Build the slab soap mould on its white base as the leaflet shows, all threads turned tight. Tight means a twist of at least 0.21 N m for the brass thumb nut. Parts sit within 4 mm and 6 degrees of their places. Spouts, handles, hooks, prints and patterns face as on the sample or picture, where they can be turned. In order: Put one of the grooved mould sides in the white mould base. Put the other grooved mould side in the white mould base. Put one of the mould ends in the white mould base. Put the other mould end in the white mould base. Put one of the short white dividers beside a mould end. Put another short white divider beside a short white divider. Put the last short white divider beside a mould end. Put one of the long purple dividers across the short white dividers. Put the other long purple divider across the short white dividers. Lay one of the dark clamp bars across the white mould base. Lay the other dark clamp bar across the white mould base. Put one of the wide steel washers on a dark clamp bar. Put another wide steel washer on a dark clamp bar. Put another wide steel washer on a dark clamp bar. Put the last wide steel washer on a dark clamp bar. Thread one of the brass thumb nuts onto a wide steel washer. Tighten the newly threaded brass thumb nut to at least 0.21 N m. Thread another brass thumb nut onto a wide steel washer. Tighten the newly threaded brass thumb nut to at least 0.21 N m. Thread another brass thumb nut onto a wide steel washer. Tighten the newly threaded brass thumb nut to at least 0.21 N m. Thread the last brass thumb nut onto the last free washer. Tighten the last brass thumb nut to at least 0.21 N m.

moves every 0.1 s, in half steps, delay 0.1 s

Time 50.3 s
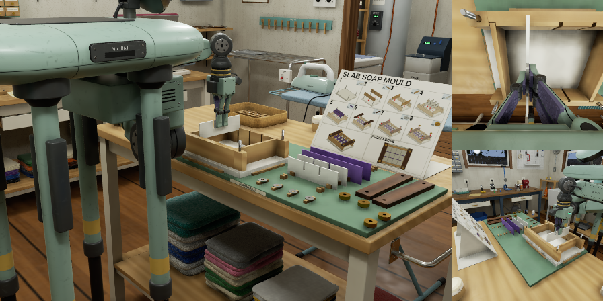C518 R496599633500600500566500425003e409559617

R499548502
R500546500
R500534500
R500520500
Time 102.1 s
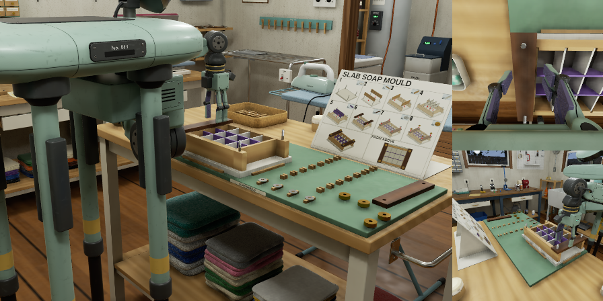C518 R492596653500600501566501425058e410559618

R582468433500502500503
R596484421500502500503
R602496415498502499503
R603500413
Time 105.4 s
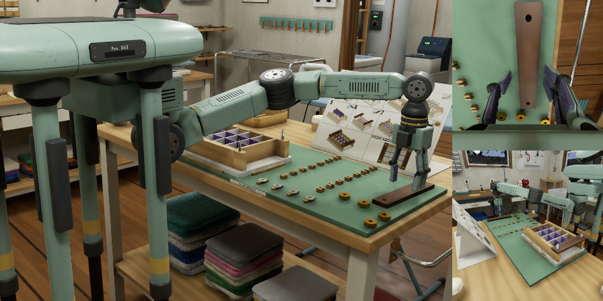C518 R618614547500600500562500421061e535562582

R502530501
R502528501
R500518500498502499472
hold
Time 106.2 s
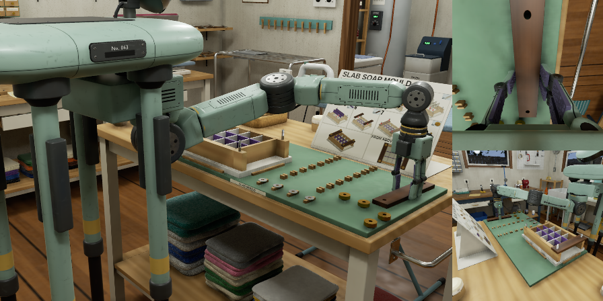C518 R618620547500600500561500421043e535564583

hold
hold
R499492502
R496484502
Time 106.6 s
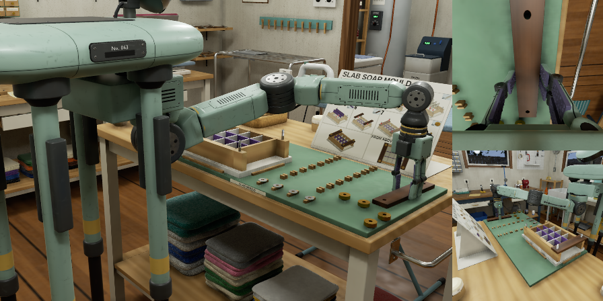C518 R618620547500600500561500421043e535564583

R485460509
R468438518
R442418532500498500500
R418412545
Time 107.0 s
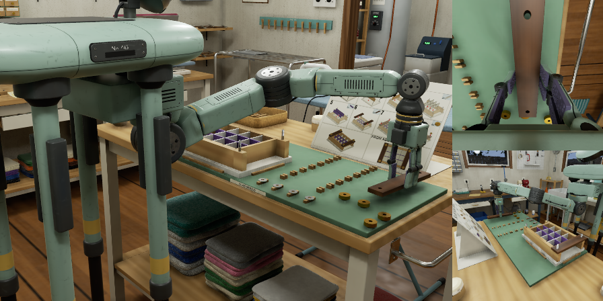C518 R614611549501600500561500421043e533560585

R399410557499498502500
R389416561e409452578
R385436563499498502500e411482583
R385460563501496503500e412502582
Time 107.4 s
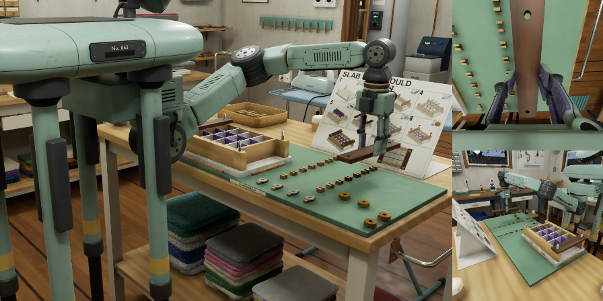C518 R593593561501600500562499422043e516549601

R387482564e406506576
R383492564500498504500
R384498562498498503500
R384500565
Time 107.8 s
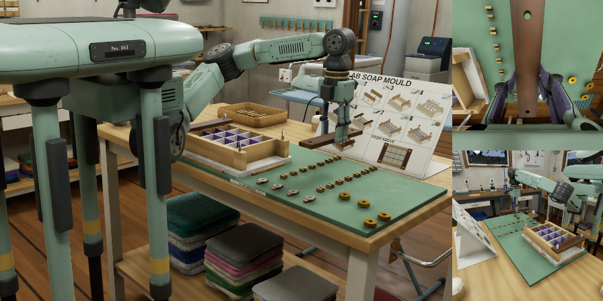C518 R570589574501600500564500423043e497549617

R387502564499496502500
R384502565
R384500565
R389500561501498503500e378514518
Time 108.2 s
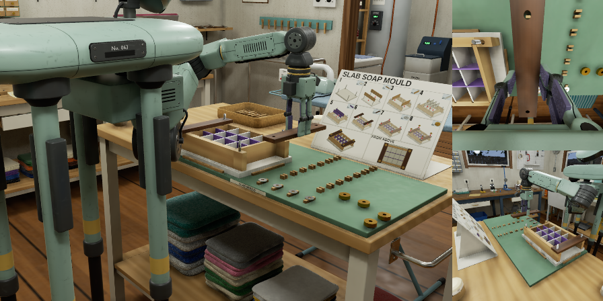C518 R547589587501600500565499424043e472551627

R405504551
R424506542
R453510527499498502500
R474514515
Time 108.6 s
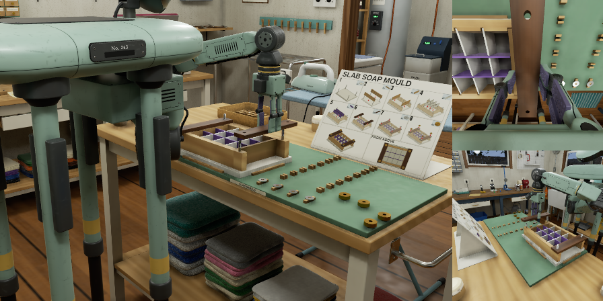C518 R529590597501600500566500425043e450554629

hold
R499504502
hold
hold
hold
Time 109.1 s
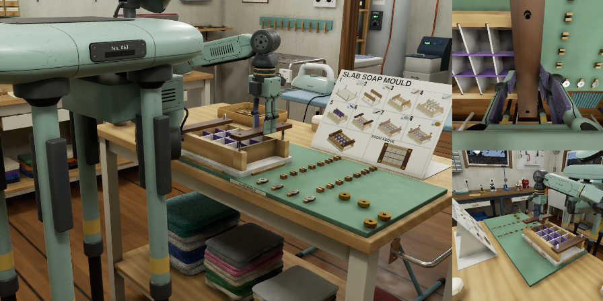C518 R527592598500600500567500426043e446556630

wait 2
R501502503500502500500
R502506504
R502508504
R500508500
R498510499
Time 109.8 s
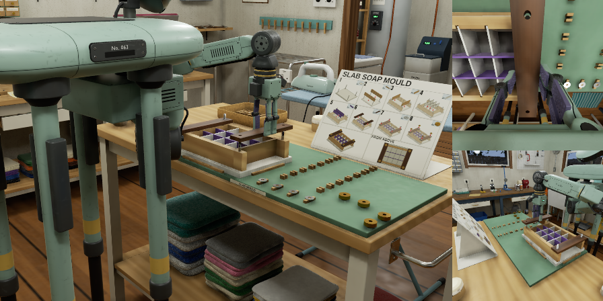C518 R527593598500600500566500425043e446557630

R500512500
R500514500
R500516500
R500514500
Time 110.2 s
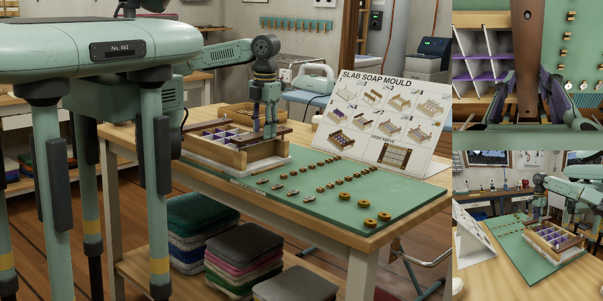C518 R527596598500600500566500425043e446558630

R500512500
R500510500
R500508500
R500508500
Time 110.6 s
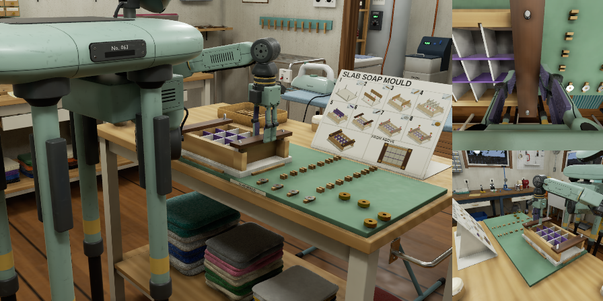C518 R527598598500600500566500425043e446559631

R500506500
hold
R500500500
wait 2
R500504500
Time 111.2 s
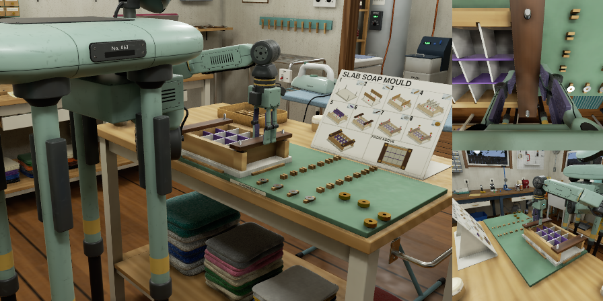C518 R527600598500600500566500425043e446560631

R500508500
R500512500
R500510500
R500506500
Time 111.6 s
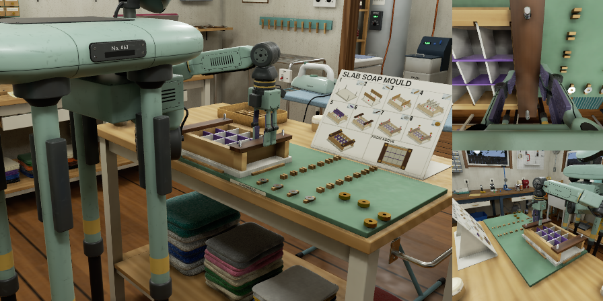C518 R527601598500600500566500425043e445561631

R500504500500500500515
hold
hold
hold
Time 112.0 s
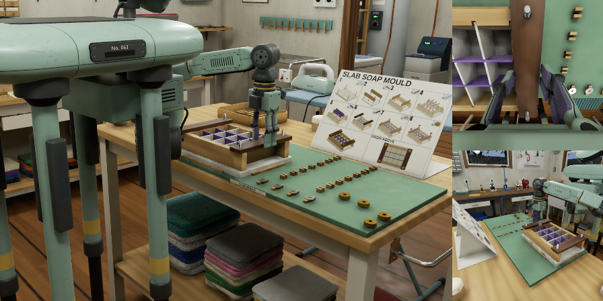C518 R527602598500600500566500425052e445561631

hold
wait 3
R500492500
R498482499
R499466490
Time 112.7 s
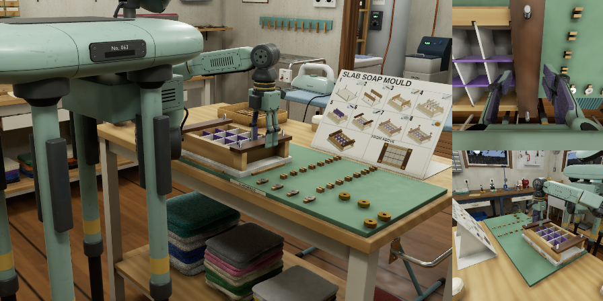C518 R527602598500600500566500425058e445561631

R499454478
R498460450
R495476424500500500482
R493494401
